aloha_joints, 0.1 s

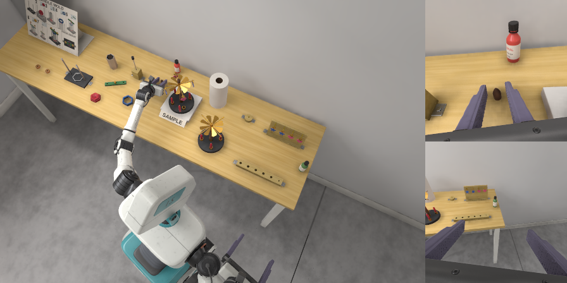R joints 99 128 -10 134 -41 91 32, 197 -336 404, 85 9 -53, 5 -99 -9, 128. L joints 28 44 10 64 -145 48 -2, 627 682 23, 75 33 -57, 40 -92 0, 38. Torso joints 270. Base. Camera -15 -285 1642, 31 27 -91, 68 -73 2
[0.485, 0.775, 0.169, 1.113, -2.528, 0.834, -0.043, 0.29, 1.720, 2.232, -0.180, 2.345, -0.707, 1.580, 0.552, 1.00, 0.270, 0.000, 0.000, 0.000]

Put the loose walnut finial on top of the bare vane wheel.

[0.486, 0.776, 0.168, 1.112, -2.527, 0.833, -0.044, 0.07, 1.720, 2.232, -0.179, 2.345, -0.707, 1.580, 0.552, 1.00, 0.270, 0.000, 0.000, 0.000]
